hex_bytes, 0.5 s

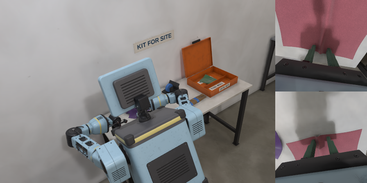R -106 1200 1243, 0 100 -1, 51 0 -86, 36. L -295 1200 1130, -1 100 0, 49 1 -87, 36. Base. Camera 1213, -7 56 82, 99 13 0

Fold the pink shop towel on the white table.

8017FB80680C7FD800B857FA8038088027F1802B78800800800
